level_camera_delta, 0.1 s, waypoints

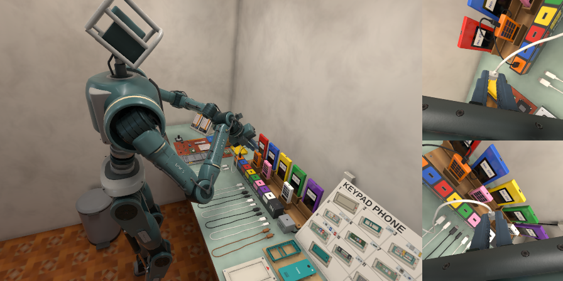R 209 541 873, 67 72 19, 74 -65 -16, 11. L 143 573 1047, 67 71 22, -61 70 -37, 15. Base. Camera 1584, 1 51 86, 100 -3 0

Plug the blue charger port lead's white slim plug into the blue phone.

R549495556559560517490 L495543472446443482486 B500500500
